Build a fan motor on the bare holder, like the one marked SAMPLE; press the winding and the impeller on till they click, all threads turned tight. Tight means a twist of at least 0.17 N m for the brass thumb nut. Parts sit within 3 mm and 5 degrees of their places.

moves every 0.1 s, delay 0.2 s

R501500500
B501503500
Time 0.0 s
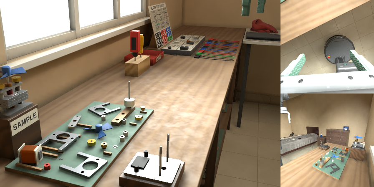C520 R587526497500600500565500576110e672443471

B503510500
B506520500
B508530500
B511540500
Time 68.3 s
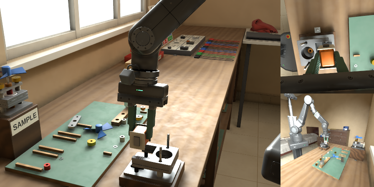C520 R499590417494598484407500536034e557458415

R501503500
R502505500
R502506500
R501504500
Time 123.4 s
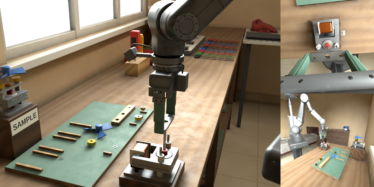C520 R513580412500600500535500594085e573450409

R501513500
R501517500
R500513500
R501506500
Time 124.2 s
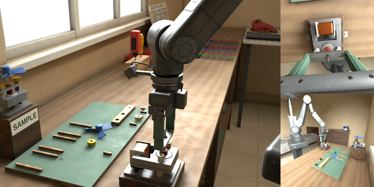C520 R513590412500600500535500594085e565454407

hold
hold
R500506500
R501511500
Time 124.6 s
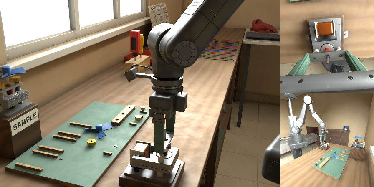C520 R513591412500600500535500594085e564455407

R501510501
R501506501500500500510
R501503501500500500508
hold
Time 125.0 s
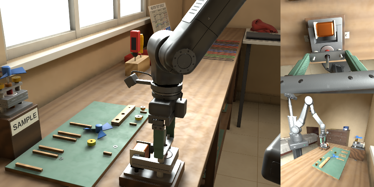C520 R513595412500600500535500594085e561457406

hold
hold
hold
hold
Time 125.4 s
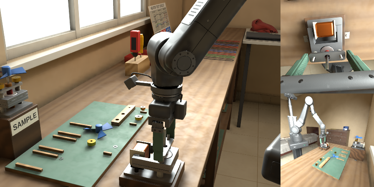C520 R513596412500600500535500594093e560457406

hold
R501487500
R501474501
R501462504500501500500
R500459510500503500500
R497471527500507500500
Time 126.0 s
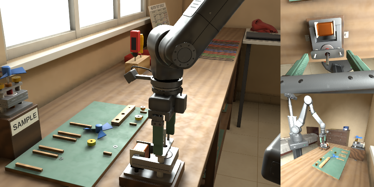C520 R513590412500600500535500594093e565454407

R495487543500510500460
R494499551500512499460
R494504552500513500460
R495508551501513500500
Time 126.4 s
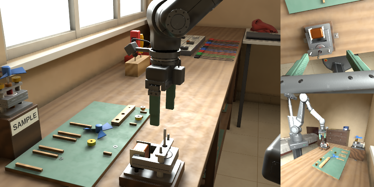C520 R512578423500600500544500590093e573450414

R495509551501512500460
R494511551501512500474
R494512551501513500500
R495512550501513500500
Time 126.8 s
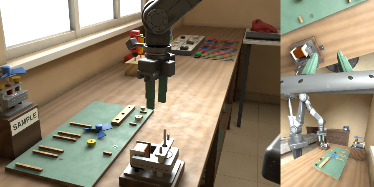C520 R509581445500600499560500580036e567453423

R495512550500512501500
R495513550500512501500
R495514549501512500500
R495515548501512500500
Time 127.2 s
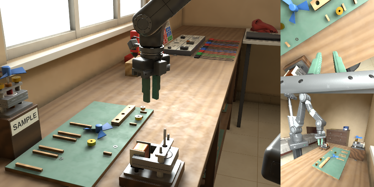C520 R507586467500600499574500567027e559458435

R495515548501512500500
R495516548501512500500
R495518547501512500500
R495520547501512501500
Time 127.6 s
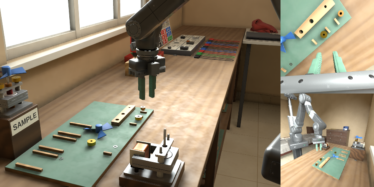C520 R505593488500600499585500552027e553466448

R496521543500511501500
R497518530500508500500
R499513517501504500500
R500506506
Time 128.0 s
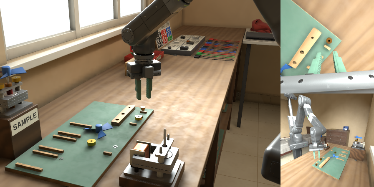C520 R502601509500600499593500537027e547477461

hold
R500500499
hold
hold
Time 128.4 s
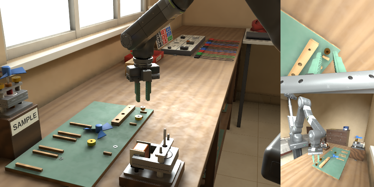C520 R502605513500600500594500533027e545480465

hold
R501499499
R501498499
hold
R501499499
hold
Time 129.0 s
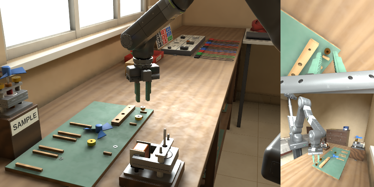C520 R502605513500600500594500533027e545480465

hold
R501511499
R501521499
R501520500
R501510500
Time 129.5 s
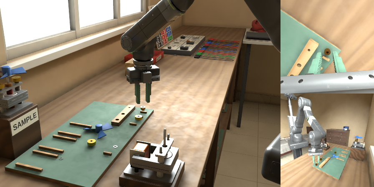C520 R502609513500600500594500533027e545481465

R501503500
hold
R501500500500500500473
hold
hold
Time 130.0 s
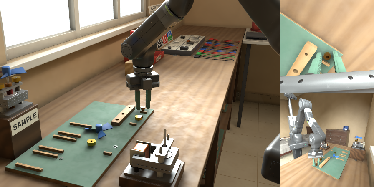C520 R502613513500600500594500533027e543485466

R500499499
hold
hold
hold
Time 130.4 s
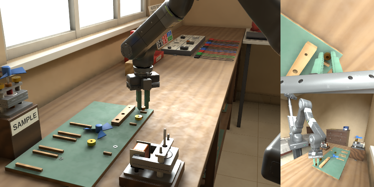C520 R502613513500600500594500533017e542485467

hold
R502488496
R502476491500498500500
R504470477500494500500
R505471463500491500500
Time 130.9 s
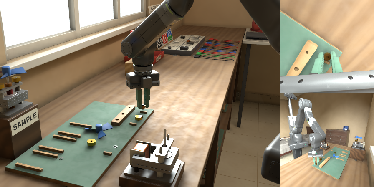C520 R502610512500600500594500534017e543484466

R506474455500489500500
R506477453500488500500
R507480452499488500500
R507481451499488500500
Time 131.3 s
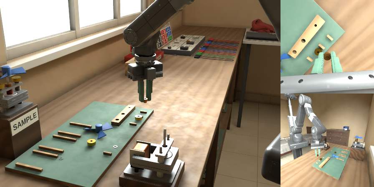C520 R504598496500600501589500547017e549472455

R507482451500488500500
R507482450500488500500
R507483450499488500500
R507484450499488500500
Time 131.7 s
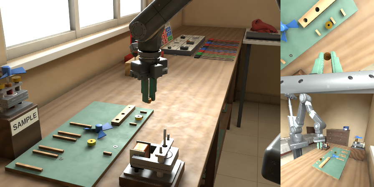C520 R506590475500600501578500562017e555462441

R507485450499488500500
R507486450500487500500
R507486450500487500500
R507487450499488500500
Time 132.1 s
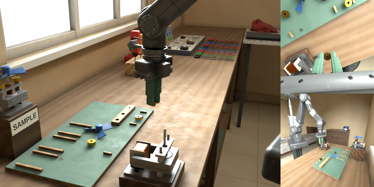C520 R509583453500600500566500575017e563455428

R507488450499488500500
R507488449499487500500
R507490449499487499500
R507493452499488499500
